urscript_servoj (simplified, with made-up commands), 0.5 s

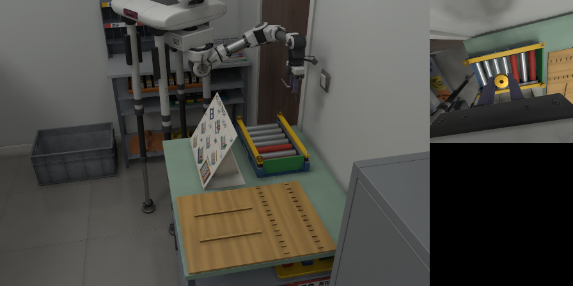R joints -65 113 81 89 -113 -99 -88, 741 150 326, 0 0 -100, 87 -49 0, 27. Torso joints 678. Base. Camera 1837 -1281 1169, -64 55 -54, 66 75 -2
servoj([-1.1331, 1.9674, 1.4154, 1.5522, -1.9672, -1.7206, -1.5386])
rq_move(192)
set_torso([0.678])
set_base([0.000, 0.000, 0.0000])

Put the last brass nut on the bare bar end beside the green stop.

servoj([-0.9228, 1.9664, 1.5111, 1.3299, -1.9450, -1.7173, -1.7862])
rq_move(211)
set_base([0.000, 0.000, -0.0001])
